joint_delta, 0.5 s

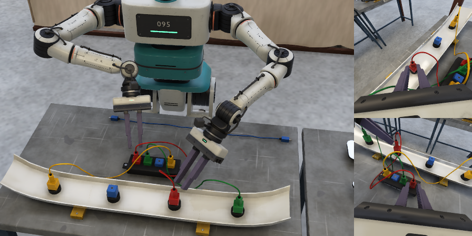R joints 96 30 -108 122 39 -70 92, 517 -51 84, 68 16 -71, 24 -97 1, 25. L joints 86 38 -90 74 96 -43 -13, 689 134 109, 50 -49 -72, -70 -72 0, 25. Torso joints 328. Base. Camera 1616 262 1192, -74 -11 -66, -13 99 -2

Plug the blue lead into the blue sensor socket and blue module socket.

R622490525496806470248505 L624541449576499275455507 B500500500
